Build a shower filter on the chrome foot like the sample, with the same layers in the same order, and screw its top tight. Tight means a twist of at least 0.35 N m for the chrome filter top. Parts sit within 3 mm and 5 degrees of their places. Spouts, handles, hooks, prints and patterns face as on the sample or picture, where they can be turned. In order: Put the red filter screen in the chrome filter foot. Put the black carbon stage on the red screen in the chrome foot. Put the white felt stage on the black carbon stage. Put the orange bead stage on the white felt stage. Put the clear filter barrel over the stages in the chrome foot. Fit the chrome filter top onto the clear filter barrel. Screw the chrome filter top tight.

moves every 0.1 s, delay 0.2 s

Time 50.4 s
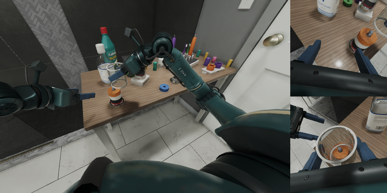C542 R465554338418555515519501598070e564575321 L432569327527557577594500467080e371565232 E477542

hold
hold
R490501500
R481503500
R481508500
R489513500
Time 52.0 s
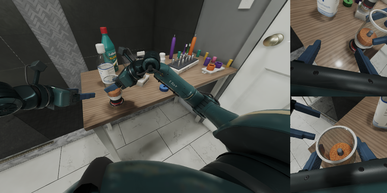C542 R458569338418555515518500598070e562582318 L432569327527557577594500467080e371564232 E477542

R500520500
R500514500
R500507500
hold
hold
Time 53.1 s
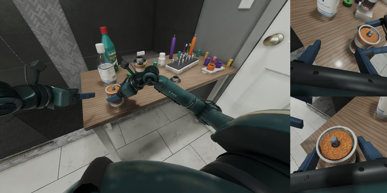C542 R458580338417554515518501598090e565588313 L432569327527557577594500467080e371564232 E477542

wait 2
R510491499 L510504495500500500522
R521481497500500499500 L522508490
R534475496501498496500 L535512485500501500500
R543475496502495493500 L541515484
R551481501502493489500 L541517488501502499500
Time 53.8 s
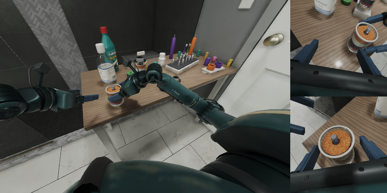C542 R462576338418555515518500598094e568586313 L436571325527557577594500467095e371566233 E477542

R555488506502491486500 L535517494
R557494512502490484500 L524516502
R557497516503489484500 L515512507500501500500
R556498520503489484500 L507507506
R554499524503490483500
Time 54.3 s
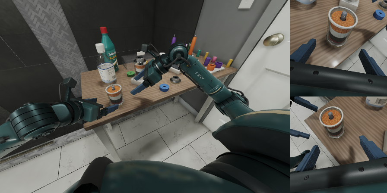C542 R488568339429570508505494600094e584573314 L455579321529556578594500465102e378574242 E477542

R552500528503490483500
R551502532502490483500
R549503535502490484500e505473504
R546503538503490484500e504468505
R544503541504490484500e499468507
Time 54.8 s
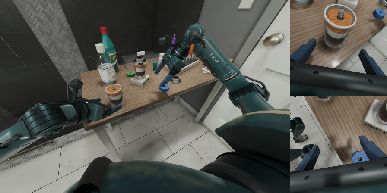C542 R517567351451587500484491598094e591562314 L456581323529556577594500465102e380575243 E477542

R541505544504490483500e491472510
R538508547503490483500e484474513
R533510547503490484500e479476515
R528513545504491485500
R521515539504492487500
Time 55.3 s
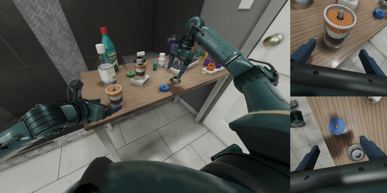C542 R539570373478597497463495593094e589547318 L456581323529556577594500465102e380575243 E477542

R513518527503494489500
R506517516502496492500
R502512507 L500500500
R500505503
hold
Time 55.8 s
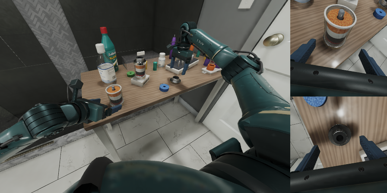C542 R549577389498600499451500587094e579543324 L456581323529556577594500465102e380575243 E477542

R499500500501500500500
hold
R500500500
R500502500500500500475 L500501501
R501510500 L498506507
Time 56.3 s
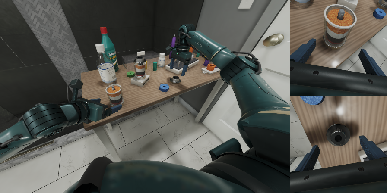C542 R549578390500600500451500587094e578543324 L456581323530556577594500465102e380575243 E477542

R502520500 L496512514
R502527501500500499500 L500517522
R501527500 L505519525501500500500
R500522500 L507518524
R500515500 L507515520
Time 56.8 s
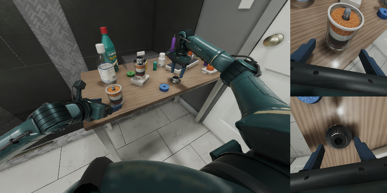C542 R550585390500600500451500587069e580546323 L456585328530556577594499465102e381577244 E477542

R500508500 L506511516
L504508511
L502504506
hold
hold
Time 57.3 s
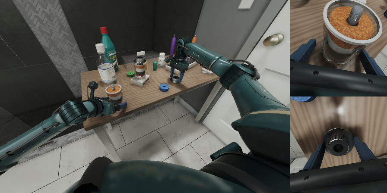C542 R550592390501600500451500587069e580549323 L459593338530556578594500465102e386580249 E477542

hold
R500500500500500500462 L500500500500500500461
hold
hold
hold
hold
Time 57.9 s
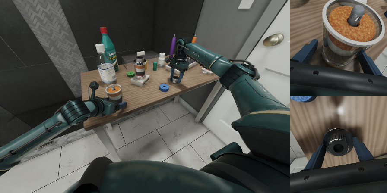C542 R550592390501600500451500587060e580549323 L459593338530556578594500465088e387580249 E477542

hold
hold
hold
R499494499500499500500
R496482498500498500500
R487472493500495500500
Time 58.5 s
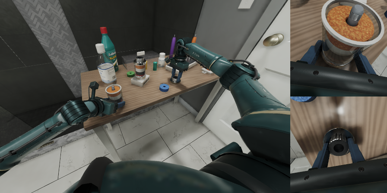C542 R550592390501600500451500587042e580549323 L459593338530556578594500465072e387580249 E477542

R473469485500491500500
R463471478499488500500
R458474475499487500500e492489504
R456478474500488500500e491482504 Le502503500
R455481474500488500500e490479503
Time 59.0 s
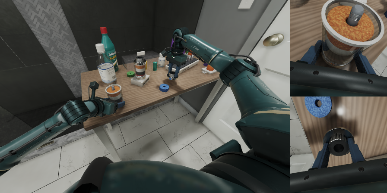C542 R540580384501600500441500581042e579545324 L459593338530556578593500465072e387580249 E477542

R454482473499487500500e485479504
R454483473499487501500e483478504
R454484473499488501500e480480504
R454485473500488500500e475483505
R453486473500489500500e472481504
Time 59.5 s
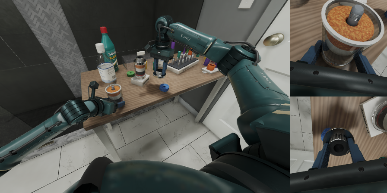C542 R516569371501600500424501565042e572534326 L459593338530556578593500465072e387581249 E477542

R453487472500492500500e471483503
R454488472500496501500e469488503
R453490472e466491502
R455492473
R458495474500500500500
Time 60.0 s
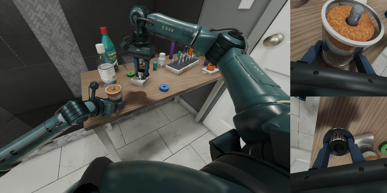C542 R492563356501600500414501551042e558526328 L459593339530556578594500465072e387581249 E477542

R464499478
R472502483
R483503489
R493502495
hold
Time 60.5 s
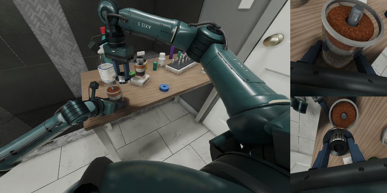C542 R471560344500600500414501551042e541523327 L459593339530556578594500465072e387581249 E477542

R500500500
hold
R495499497
R487497491
R481497487
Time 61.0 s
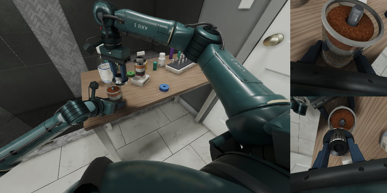C542 R469561343500600500414500551042e540524327 L459593338530556578593500465072e387581249 E477542

R481499487
R485503490
R491506494
R497508497
R499508499
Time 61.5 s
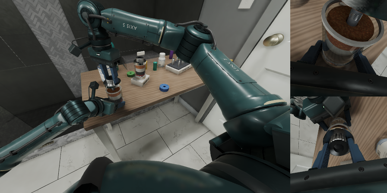C542 R461561337500600500414500551042e533523326 L459593339530556578594500465072e387581249 E477542

R500508500
R500507500
R500505500
hold
hold
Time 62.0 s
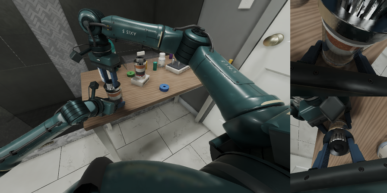C542 R460565337500600500414500551042e532525327 L459593338530556578594500465072e387581249 E477542

R500500500500508500500
R500501500500518500500
R500501500500534500500
R500501500500548500500
R500501500500556500500
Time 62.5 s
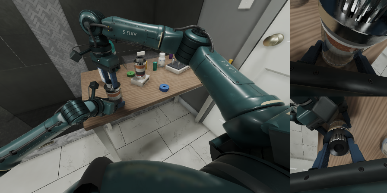C542 R460565337500600499425500566042e533525327 L459593338530556577593500465072e387581249 E477542

R500501500500558500500
R500501500500558500500e501492498
R501501500500557500500
R501501500500557500500
R500501500500558500500
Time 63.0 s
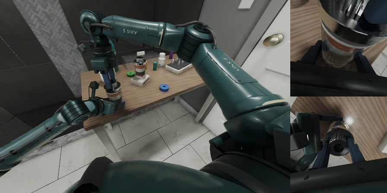C542 R460565337499600500515500599042e533522326 L459593338530556577593500464072e387581249 E477542

R500501499500558499500
R500501499500558500500
R500501499500558500500
R500501500500557500500
R500501500500557500500e500492497
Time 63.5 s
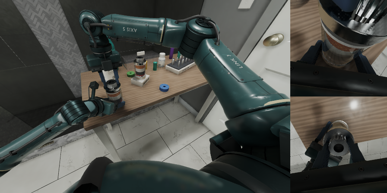C542 R460565337499600501593500536042e534519325 L459593338530556578593500464072e387581249 E477542

R500501500500558500500
R500501499500558500500
R500501499500558500500
R500501500500557500500
R500501500500554500500
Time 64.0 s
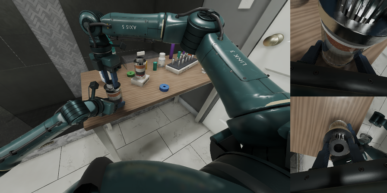C542 R460565337500600500578500438042e534515324 L459593338530556577593500464072e387581249 E477542

R500501500501539500500
R500501500501521500500
R500501500500508500500
hold
hold
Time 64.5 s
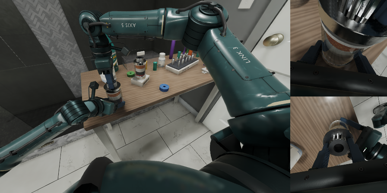C542 R460566337500600500521500402042e533512323 L459593339530556578593500465072e387581249 E477542

R500500500500500500500
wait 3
R500500500500496500513
R500501500500488500500
R499501500500470500500
R499500500500453500500
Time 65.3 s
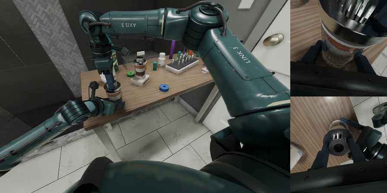C542 R460566337500600500524500403049e533512323 L459593338529556577594500465072e387581249 E477542

R500500500500445500500
R500500500499443499500
R500500500499442499500
R499500500500442500500
R500500500500442500500
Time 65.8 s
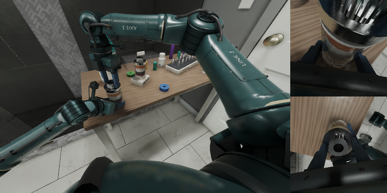C542 R460566337500600500590500456055e534516324 L459593338529556577593500465072e387581249 E477542

R500500500500442500500
R500500500500443500500
R500500500499443500500
R500500500499442499500
R500500500500442500500
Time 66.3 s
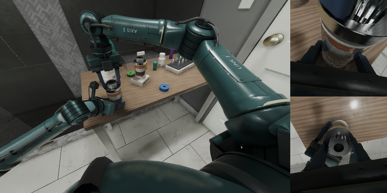C542 R460566337499600500583501555055e534520326 L459593338529556577594500465072e387581249 E477542

R500500500500442500500
R500500500500443500500
R500500499500443499500e499502500
R500500499500442500500
R499500500499442500500
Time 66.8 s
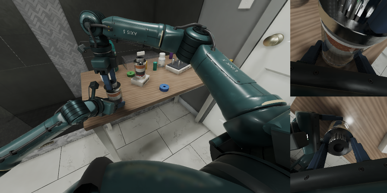C542 R460566337500600500494500600055e533524326 L459593338529556577594500465072e387581249 E477542

R500500501499442499500
R500500500500442499500
R500500499500443500500
R500500500500443500500
R500500501500442500500
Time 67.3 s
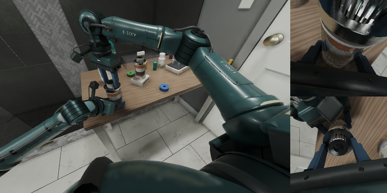C542 R460565337500600500411501545055e532526327 L459593338529556577594500465072e387581249 E477542

R500500500499442499500
R500500500499443499500
R500500500500443500500
R500500500500446500500
R500500500500465500500
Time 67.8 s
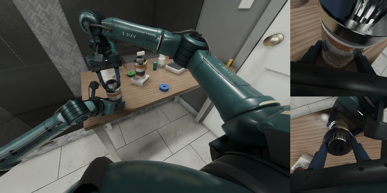C542 R460565337500600500416500446055e532528327 L459593338529556577594500465072e387581249 E477542

hold
R500500500500498500500
hold
hold
R500500500500508500483
R500500500500518500500
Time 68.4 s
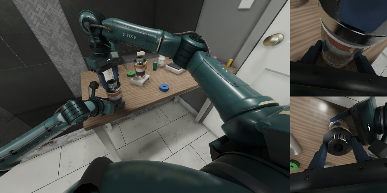C542 R460565337500600500445500416055e532529327 L459593338529556577594500465072e387581249 E477542

R500500500500535500500
R500500499500549500500e501494499
R500500499500556500500
R500500499500557500495
R500500500500557500500
